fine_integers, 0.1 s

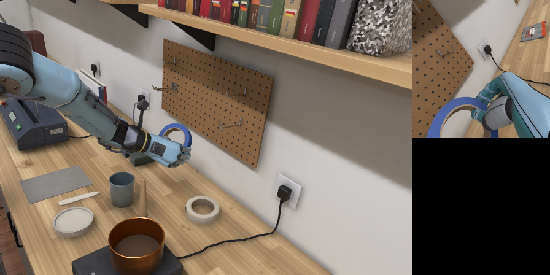R 281 764 217, -29 85 -44, 96 27 -12, 10, tips 16 32 124, 20 59 126, 4 55 125, -12 50 122, -28 53 109. Camera 973 231 712, -66 60 -46, 63 77 9
28096,76383,21681,-13254,-16225,-6888,974,1556,3210,12419,1950,5856,12594,449,5514,12479,-1186,5029,12152,-2768,5266,10940

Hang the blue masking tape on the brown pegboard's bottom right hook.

31516,76995,23775,-13566,-13554,-7705,0,1939,6618,10843,1983,3647,11618,487,4747,12138,-1199,4858,12091,-2761,5262,10940
